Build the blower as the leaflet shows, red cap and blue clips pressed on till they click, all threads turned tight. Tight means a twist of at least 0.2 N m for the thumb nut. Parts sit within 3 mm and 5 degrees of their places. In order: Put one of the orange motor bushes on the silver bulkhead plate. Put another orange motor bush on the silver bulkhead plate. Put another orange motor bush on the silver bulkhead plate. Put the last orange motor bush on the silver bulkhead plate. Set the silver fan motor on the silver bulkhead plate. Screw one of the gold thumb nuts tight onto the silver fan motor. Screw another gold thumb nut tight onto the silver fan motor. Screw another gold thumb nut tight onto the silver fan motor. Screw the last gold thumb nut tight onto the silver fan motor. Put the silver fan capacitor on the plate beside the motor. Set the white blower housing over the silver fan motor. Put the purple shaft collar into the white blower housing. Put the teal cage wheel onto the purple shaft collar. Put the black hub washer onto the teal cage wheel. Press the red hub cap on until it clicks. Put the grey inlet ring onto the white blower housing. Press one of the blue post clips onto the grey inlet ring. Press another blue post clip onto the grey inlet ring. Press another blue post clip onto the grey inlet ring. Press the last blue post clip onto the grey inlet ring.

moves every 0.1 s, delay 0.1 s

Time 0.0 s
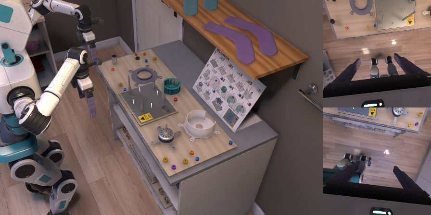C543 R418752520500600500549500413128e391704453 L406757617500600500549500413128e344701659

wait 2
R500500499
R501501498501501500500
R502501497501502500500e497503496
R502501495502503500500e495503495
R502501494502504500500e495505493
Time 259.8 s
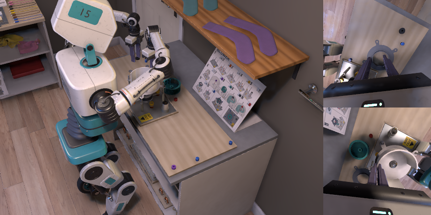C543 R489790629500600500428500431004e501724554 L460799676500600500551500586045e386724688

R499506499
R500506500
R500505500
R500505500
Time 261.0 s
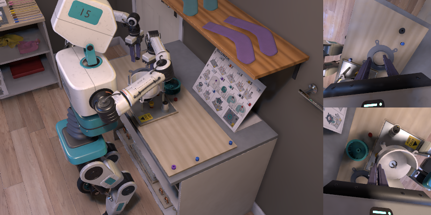C543 R489797629500600500428500431004e502727555 L460799676500600500551500586045e386724688

R500505500
R500505499
R500505499
R500503500
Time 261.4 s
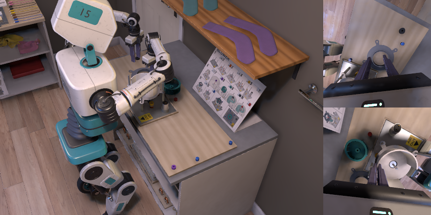C543 R489800628500600500428500431004e502729554 L460799676500600500551500586045e386724688

R500501500
hold
hold
R500501500500500500538
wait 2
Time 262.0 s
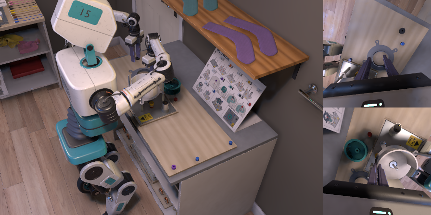C543 R489800628500600500428500431004e502729555 L460799676500600500551500586045e386724688

hold
hold
hold
R500496500
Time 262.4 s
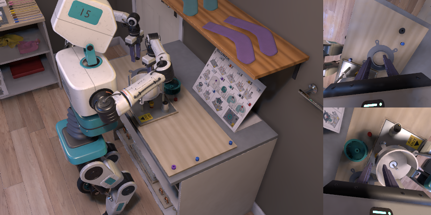C543 R489801628500600500428500431042e502729555 L460799676500600500551500586045e386724688

R500487500
R501475498
R502464494
R503464484
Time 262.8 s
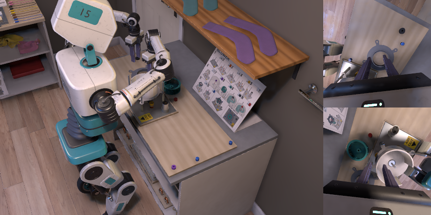C543 R489791627500600500428500431042e502724553 L460799676500600500551500586045e386724688

R506477467
R509491453
R510498447
R510501446
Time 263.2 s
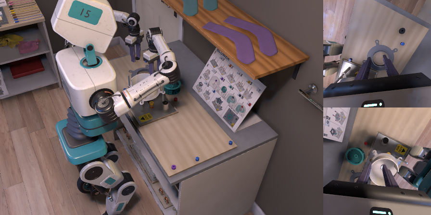C543 R492784612501600501428501431042e508720542 L460799676500600500551500586045e386724688

R510506447499499501500e517500449
R510510448
R509514448
R509516449
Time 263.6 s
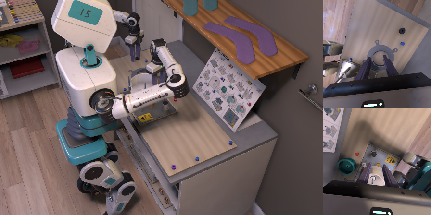C543 R496787589500600501429501430042e516720519 L460799676500600500551500586045e386724688

R509516449499499500500
R509516449
R510517449e495510448
R510517449
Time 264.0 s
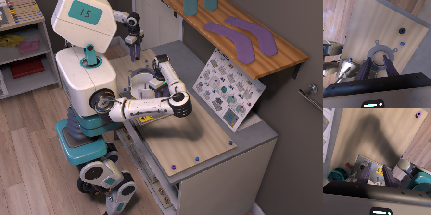C543 R501795564500600501429501429042e517726490 L460799676500600500551500586045e386724688

R509515449
R509515449
R509516449499499500500
R510516450
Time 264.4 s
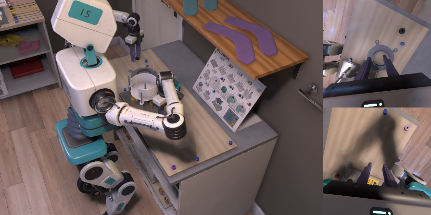C543 R505802542500600501430501429042e509733466 L460799676500600500551500586045e386724688

R510516450
R510515450
R509516449
R509516449
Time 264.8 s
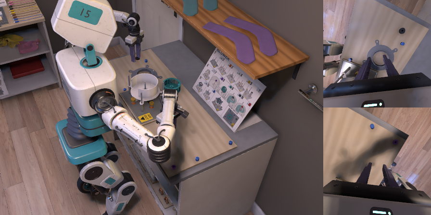C543 R510809520500600501430501429042e492741446 L460799676500600500551500586045e386724688

R509515450499499500500
R509515453
R508515459
R506514468e474506490
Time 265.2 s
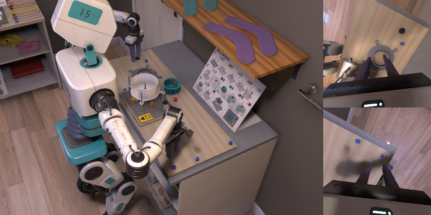C543 R513816499500600501431500428042e474745435 L460799676500600500551500586045e386724688

R504514481e485506494
R503512492
R501507497
hold
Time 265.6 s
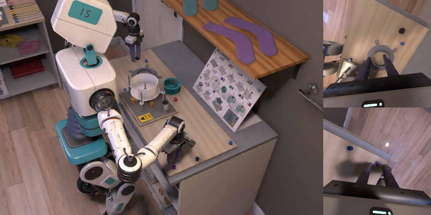C543 R514821494500600500431500428042e470746433 L460799676500600500551500586045e386724688

hold
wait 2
R500510501
R500518502
R499518501
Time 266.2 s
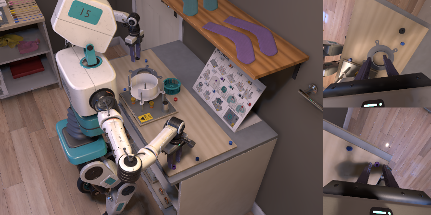C543 R514823494500600500430500428042e471746434 L460799676500600500551500586045e386724688

R499512500
R500507500
hold
R500501500
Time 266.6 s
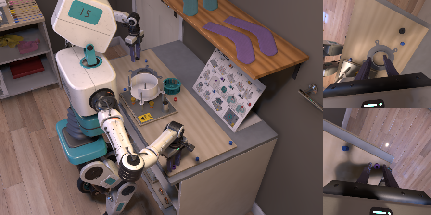C543 R514828494500600500430500428042e472746434 L460799676500600500551500586045e386724688

hold
hold
hold
R500500500500500500460
R500500500500500500460
R500500500500500500460
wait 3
R500500500500500500464
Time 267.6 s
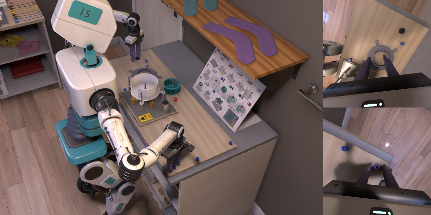C543 R514828494500600500430500428025e472746434 L460799676500600500551500586045e386724688

hold
R500495501
R499486503
R497480511
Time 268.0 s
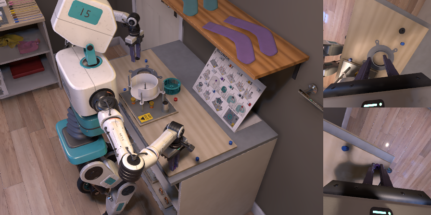C543 R514828495500600500430500428020e472746434 L460799676500600500551500586045e386724688

R492478524
R489478536
R487479544
R486481547
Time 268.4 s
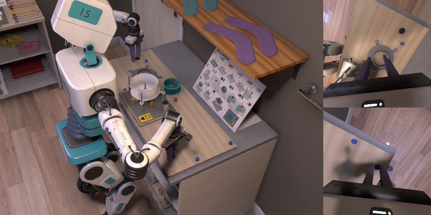C543 R511818504500600500430500428020e478744437 L460799676500600500551500586045e386724688

R485481548
R485481548e542485536
R485481548e540482541
R485481548e537481546
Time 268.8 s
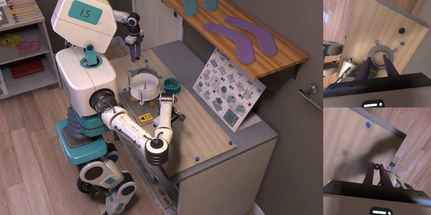C543 R504809527501600499430500428020e502737456 L460799676500600500551500586045e386724688

R485481548e532480547
R485482548
R486481548
R485481548
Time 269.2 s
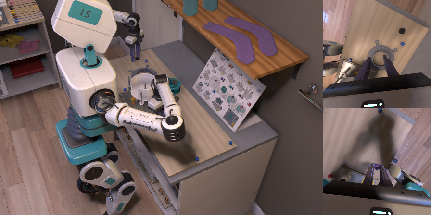C543 R497800549500600499430500428020e515728479 L460799676500600500551500586045e386724688

R485481548
R485481548
R485481547e502483550
R486482547e497483549
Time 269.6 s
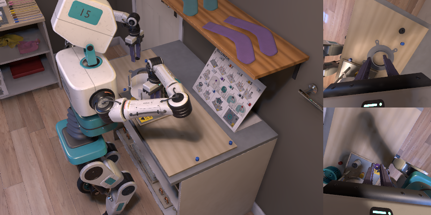C543 R491792570500600499430499428020e518721503 L460799676500600500551500586045e386724688

R486482548e494486549
R485486549e491490549
R485492550
R484498550
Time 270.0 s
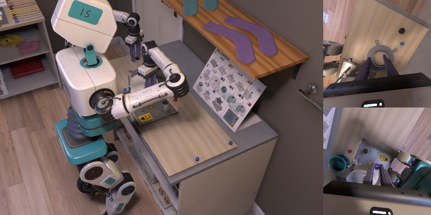C543 R484785591500600499430499428020e514716526 L460799676500600500551500586045e386724688

R485503551
R487510545
R490517534
R494519521
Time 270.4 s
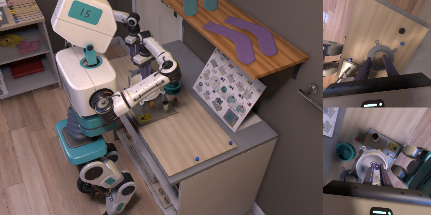C543 R478786609500600499430499428020e508718541 L460799676500600500551500586045e386724688

R499517509
R500512503
R501506500
hold
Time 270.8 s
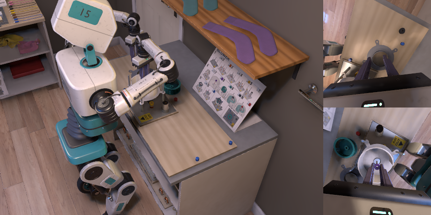C543 R476794615500600500430500428020e506722546 L460799676500600500551500586045e386724688

hold
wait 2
R500501500
R500503501
R500505501
